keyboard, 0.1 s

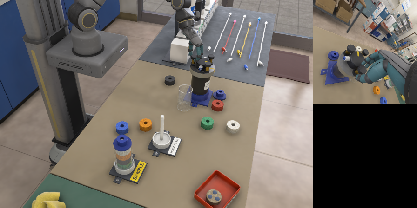R 161 630 1013, 0 100 1, 47 1 -88, 32, tips 13 17 105, 18 62 106, 4 62 105. Base. Camera 830, 1 66 75, 100 -1 0

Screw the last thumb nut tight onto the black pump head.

> q11
